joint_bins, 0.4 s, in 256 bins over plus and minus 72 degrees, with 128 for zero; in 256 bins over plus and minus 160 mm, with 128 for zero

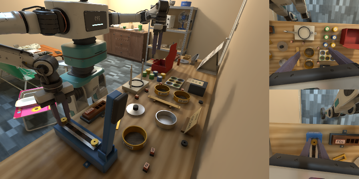R joints 86 108 -114 136 70 -70 49, 221 -409 82, 0 0 -100, 30 96 0, 27. L joints 93 46 -77 101 95 -105 56, 458 224 288, 0 0 -100, 0 100 0, 128. Torso joints 408. Base. Camera 658 -700 524, -30 80 -52, 92 38 5

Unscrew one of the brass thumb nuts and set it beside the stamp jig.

121 128 134 129 128 130 50 46 128 128 128 128 128 128 128 255 127 128 128 128
